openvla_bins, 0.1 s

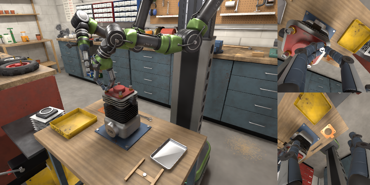R -273 -141 859, 4 90 44, -28 -41 87, 126, tips 0 -75 146, 12 74 147, -12 74 147. L -153 -26 740, 4 91 42, -98 -5 20, 0, tips 0 9 145, 12 -7 146, -12 -10 147. Base. Camera 549, -4 -90 -44

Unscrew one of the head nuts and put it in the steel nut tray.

128 128 128 128 128 128 255 128 128 128 128 128 128 128 128 128 128 128 128 129 124 127 1 128 128 128 128 128 128 128 128 128 128 128 128
